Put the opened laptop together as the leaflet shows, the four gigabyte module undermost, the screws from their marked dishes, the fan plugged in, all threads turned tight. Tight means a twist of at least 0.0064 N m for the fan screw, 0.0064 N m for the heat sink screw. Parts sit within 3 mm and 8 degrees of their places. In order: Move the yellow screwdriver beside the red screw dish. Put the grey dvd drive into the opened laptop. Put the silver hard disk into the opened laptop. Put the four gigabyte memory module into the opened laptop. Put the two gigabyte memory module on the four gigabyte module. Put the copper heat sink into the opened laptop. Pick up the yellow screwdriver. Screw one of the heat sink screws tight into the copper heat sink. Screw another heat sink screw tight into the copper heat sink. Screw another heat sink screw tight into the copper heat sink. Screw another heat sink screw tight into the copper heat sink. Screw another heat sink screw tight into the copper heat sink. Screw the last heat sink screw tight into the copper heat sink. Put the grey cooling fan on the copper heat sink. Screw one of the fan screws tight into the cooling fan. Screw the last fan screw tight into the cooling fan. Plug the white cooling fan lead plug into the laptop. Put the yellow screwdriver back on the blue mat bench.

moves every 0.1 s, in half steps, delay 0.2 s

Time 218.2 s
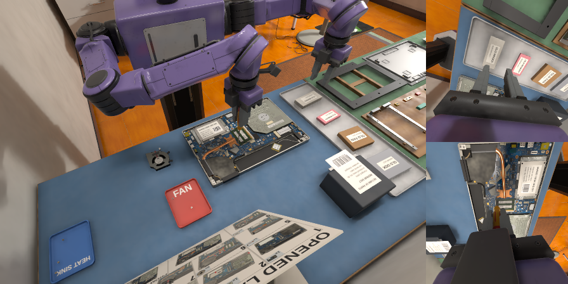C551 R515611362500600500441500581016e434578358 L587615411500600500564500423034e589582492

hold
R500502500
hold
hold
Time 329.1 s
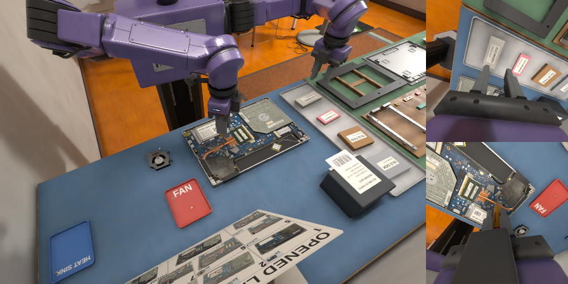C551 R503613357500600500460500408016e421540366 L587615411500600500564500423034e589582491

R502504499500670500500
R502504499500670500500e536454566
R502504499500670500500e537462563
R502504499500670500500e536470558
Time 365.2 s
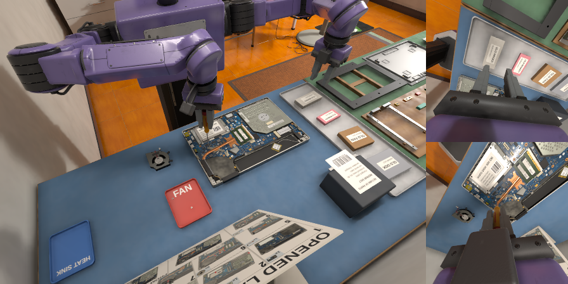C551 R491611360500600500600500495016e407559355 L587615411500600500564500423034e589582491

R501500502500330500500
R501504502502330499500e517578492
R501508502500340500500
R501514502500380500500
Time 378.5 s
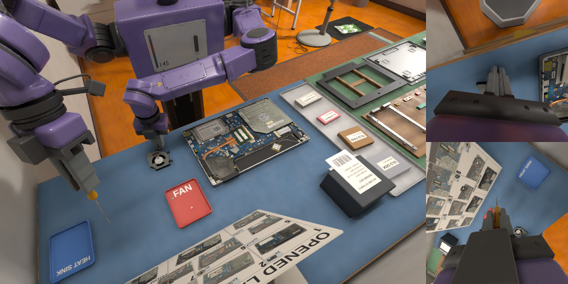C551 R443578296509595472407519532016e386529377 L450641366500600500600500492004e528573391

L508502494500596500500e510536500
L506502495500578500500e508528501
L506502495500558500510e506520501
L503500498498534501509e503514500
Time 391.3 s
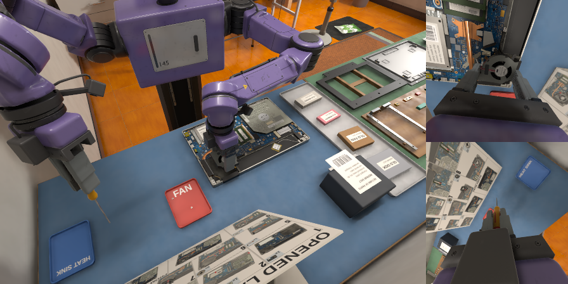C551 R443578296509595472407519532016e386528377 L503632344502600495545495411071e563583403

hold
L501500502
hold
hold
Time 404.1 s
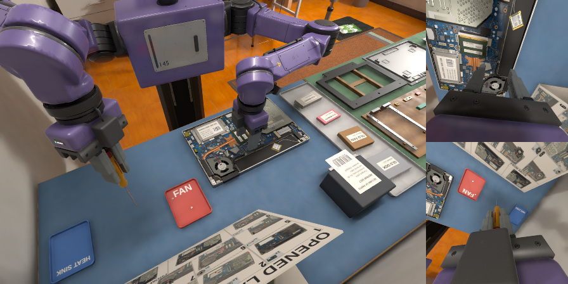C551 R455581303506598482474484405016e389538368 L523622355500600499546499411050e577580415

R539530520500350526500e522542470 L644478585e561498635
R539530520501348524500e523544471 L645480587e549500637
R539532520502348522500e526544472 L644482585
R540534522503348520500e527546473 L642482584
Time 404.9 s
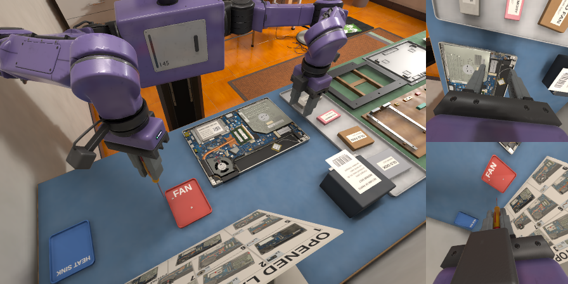C551 R467590309503600491598496480016e396551359 L566616380500600499546499411050e594579456

R539544523506352511500e532556480 L540496525
R537546522506358508500e535560480
R533546520507376505500e530558484
R525544516505396503500e521550488
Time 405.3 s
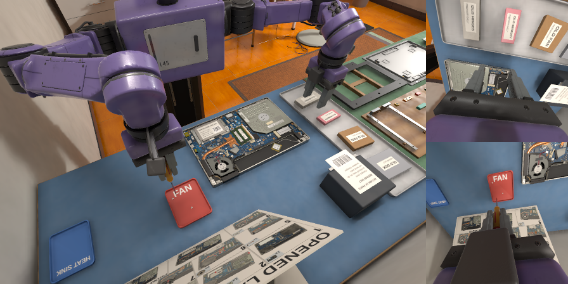C551 R473597312501600496583501556016e400558355 L576615387500600500546500411050e594579466

R517542512504426502500e515542490
R511538507503454500500
R505528503503476500500
hold
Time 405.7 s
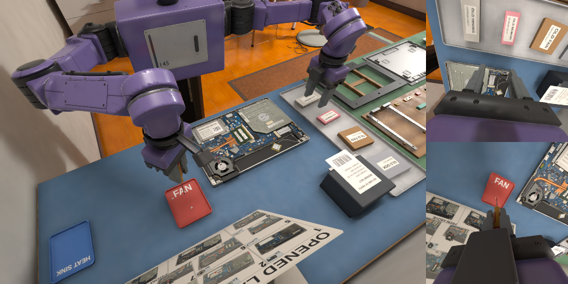C551 R477604315500600499542500591016e404567353 L577615387500600500546500411050e594579467

R501508502500496500500
hold
hold
hold
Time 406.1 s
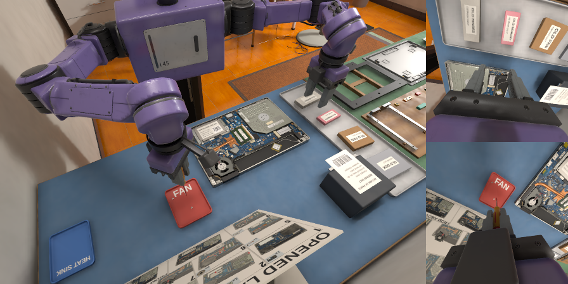C551 R478606315500600500536500593016e405569353 L577615387500600500546500411050e594579467

R504510492
R509524483
R516536475
R516542472
R512540480
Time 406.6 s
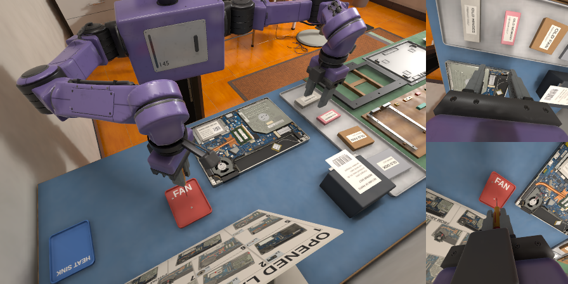C551 R478608314500600500536500593016e405570353 L577615387500600500546500411050e594579467

R507532489
R502520496
R500508500
R501486502500498500500
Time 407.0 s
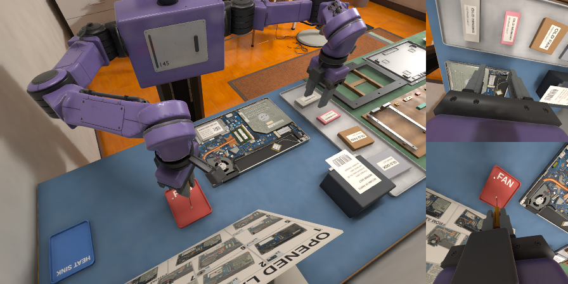C551 R480614311500600500536500593016e409573352 L577615387500600500546500411050e594579467

R506464508500494500500
R522446531500478500500
R543438561500460500500e522474505
R568442596500440500500e533480507
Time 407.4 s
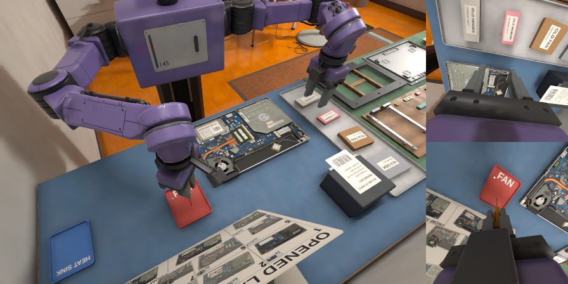C551 R480613311500600500535500594016e409573352 L577615387500600500546500411050e594579467

R587452623500424500500e549486507
R598468637500414500500e563494509
R600482643501410502500e571502513
R594500632500414500500
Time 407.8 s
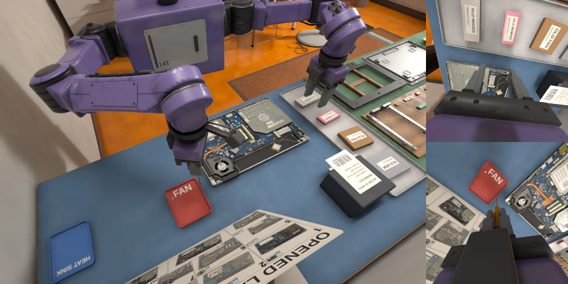C551 R489604322501600500510500599016e413569353 L577615387500600500546500411050e594579467

R580514615500426500500
R560528585500444500500
R537536557500464500500
R521536530502480499500
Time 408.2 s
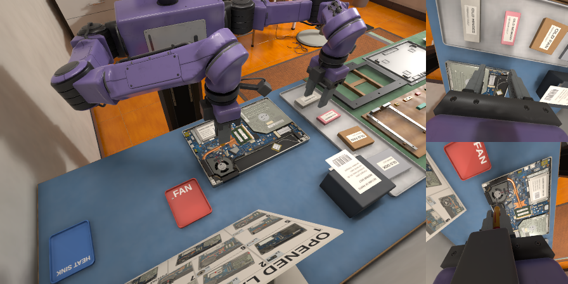C551 R504603343500600500465500594016e424570355 L577615387500600500546500411050e594579467

R508534514
hold
hold
R500504500
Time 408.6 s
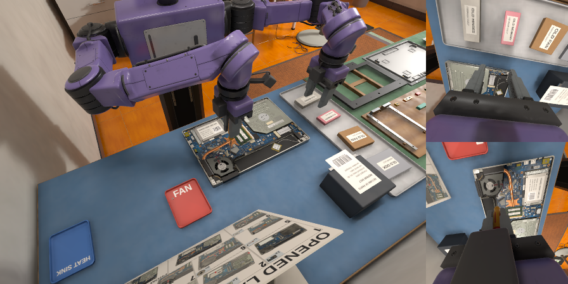C551 R509608350500600500450500587016e427574356 L577615387500600500546500411050e594579467

hold
hold
hold
R500504500
R500508500
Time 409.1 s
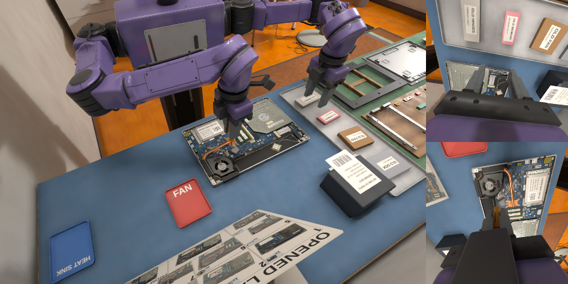C551 R509610350500600500450500587016e427575356 L577615387500600500546500411050e594579467

R500510500
R497510500
R497508500
R498506501
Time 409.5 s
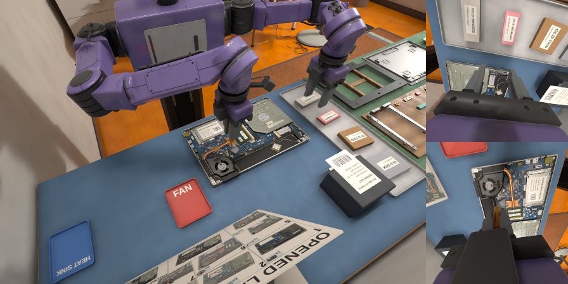C551 R509611350500600500450500587016e427576356 L577615387500600500546500411050e594579467

R500506500
hold
R500504500
hold
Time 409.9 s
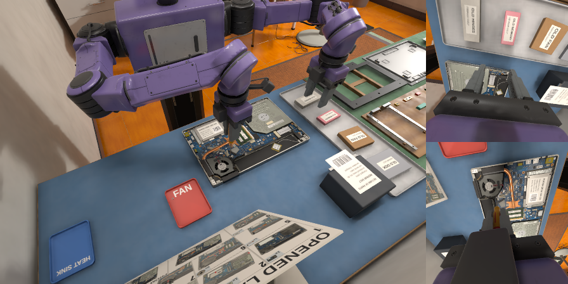C551 R509612350500600500450500587016e427577356 L577615387500600500546500411050e594579467

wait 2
R500496500
R500492500
R497490500
R494490499
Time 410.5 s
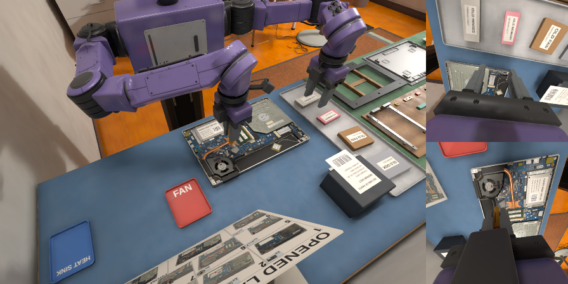C551 R509612350500600500450500587016e427577355 L577615387500600500546500411050e594579467

R494492499
hold
hold
hold
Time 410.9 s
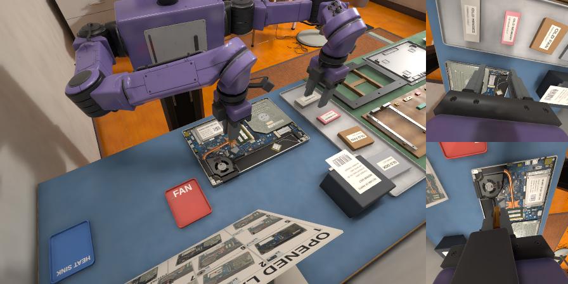C551 R508611350500600500450500587016e427576355 L577615387500600500546500411050e594579467

R501508502
R504516502498508501500
R504516502498548501500e506498501
R504510499500596500500e498478501
R502506499500636500500e494460502
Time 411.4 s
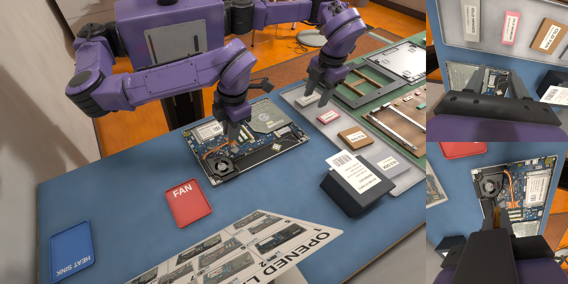C551 R508612350500600500451500587016e427576355 L577615387500600500546500411050e594579467

R500504497500656500500
R499504498500662500500e492442506
R499504498500664500500
R499504498500666500500e491440512
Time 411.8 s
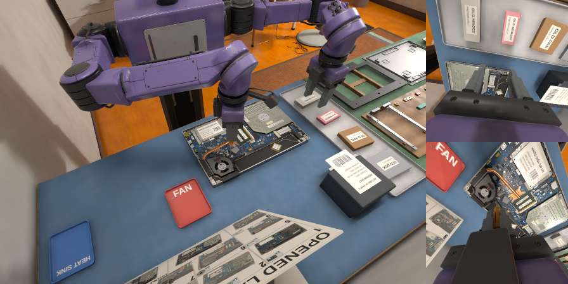C551 R509612350500600500516500599016e426571356 L577615387500600500546500411050e594579467

R499504498500666500500
R498504497500666500500e498444517
R497504500500666500500
R497504500500666500500e502446522
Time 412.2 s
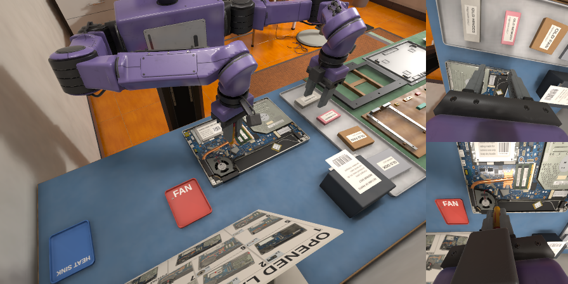C551 R508612350500600500586500551016e425562357 L577615387500600500546500411050e594579467

R497504500500666500500
R497504500500666500500
R498504501500668500500e509442531
R497504502500668500500
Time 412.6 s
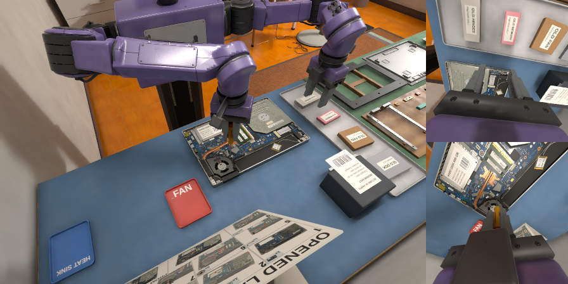C551 R508613350500600500594500467016e425553360 L577615387500600500546500411050e594579467

R498504504500666500500
R500504503500666500500e517448540
R500504503500666500500
R500504503503666500500
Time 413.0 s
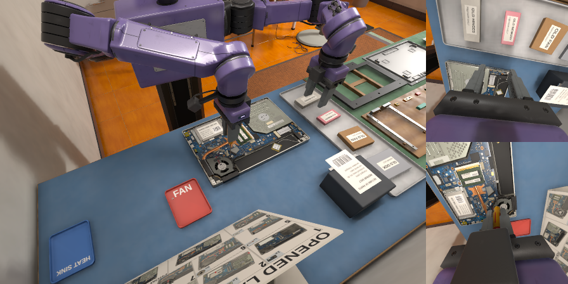C551 R508613350501600500534499406016e426544366 L577615387500600500546500411050e594579467

R500504503502666499500
R501504502500666500500e529460553
R502504503500666500500
R502504503501666502500
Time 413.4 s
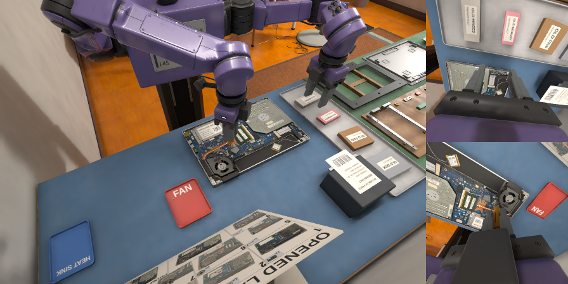C551 R508613350501600500450500413016e430536373 L577615387500600500546500411050e594579467

R503504500500666500500
R503504500500666500500e541476559
R503504500500666500500e532484544
R503504500500666500500e521492527
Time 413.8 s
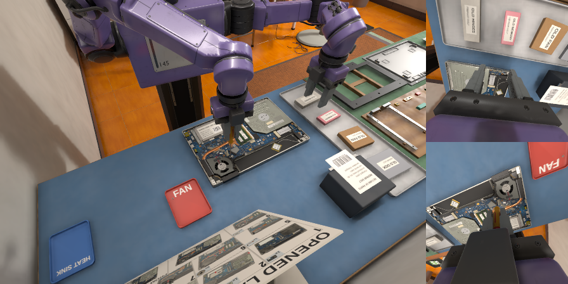C551 R508613350500600500401500483016e435530382 L577615387500600500546500411050e594579467

R502504499500666500500e511498511
R502504499500664500500e510500510
R502504499500656500500e509500511
R500504500500616500500
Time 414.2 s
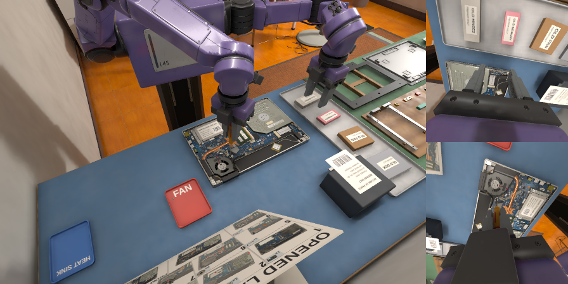C551 R509613350500600500424500565016e439528387 L577615387500600500546500411050e594579467

R500504500500570500500
hold
hold
hold
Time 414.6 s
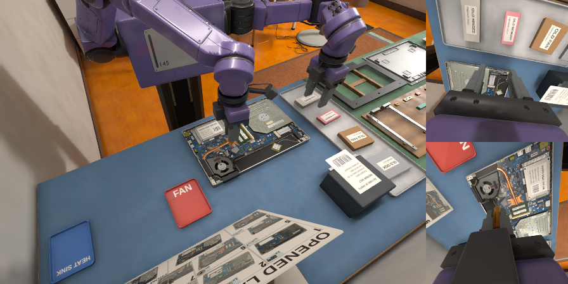C551 R509613350500600500474500597016e440528389 L577615387500600500546500411050e594579467

hold
R500494503500450500500
R500486503500398500500e473508465
R500484503500356500500e463514450
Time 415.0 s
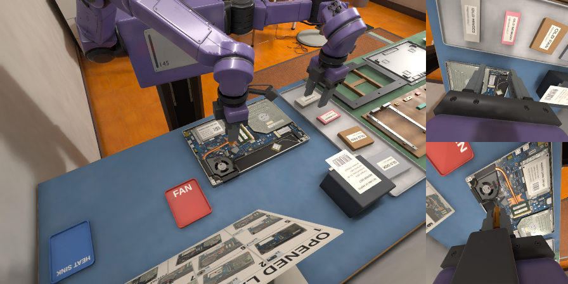C551 R509613350500600500477500597016e440528389 L577615387500600500546500411050e594579467

R498488501501338502500e459522441
R497494500500334500500e462528438
R497498500500332500500
R497498500500332500500
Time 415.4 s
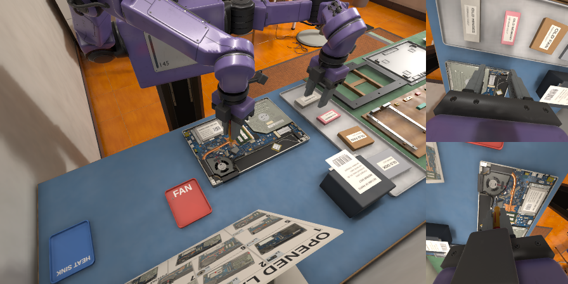C551 R509611351500600500419500559016e436530383 L577615387500600500546500411050e594579467

R497500500500332500500e468542444
R496500498500332500500
R496500498500332500500e472552445
R498500497500330500500
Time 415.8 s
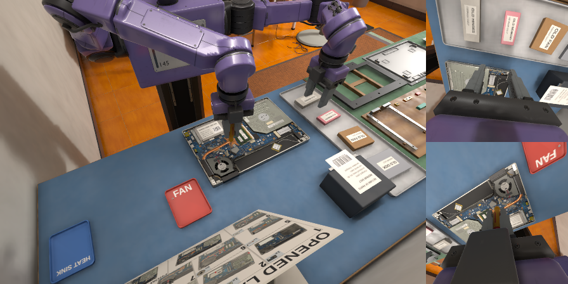C551 R508611351500600500404500474016e431534375 L577615387500600500546500411050e594579467

R498500497500330500500e480558452
R500500497500330500500
R499500496500332500500e486562460
R500500497500332500500
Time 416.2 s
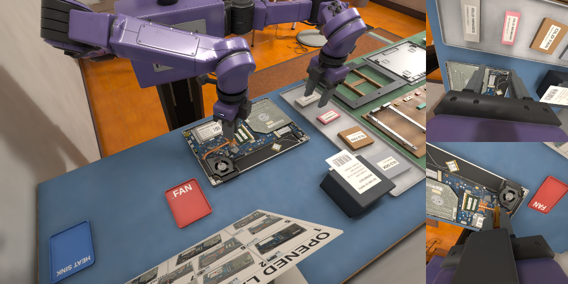C551 R508611350500600500461500408016e426542367 L577615387500600500546500411050e594579467

R500500497500332500500e492564468
R500500497500330500500
R500500497500330500500e499564476
R500500497500330500500
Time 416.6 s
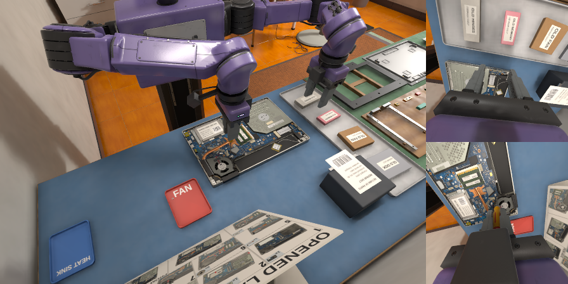C551 R508611350500600501547501412016e425551361 L577615387500600500546500411050e594579467

R502500499500332500500e504566482
R503500500500332500500
R503500500500332500500e509566488
R503500500500330500500 L500500500
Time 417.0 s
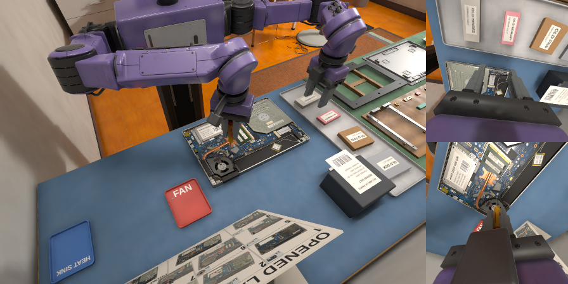C551 R508611349500600501598501482016e425561358 L577615387500600500546500411050e594579467

R501500502500330500500e511566494
R501500502500330500500
R501500502502330499500e517566499
R501504502502330499500
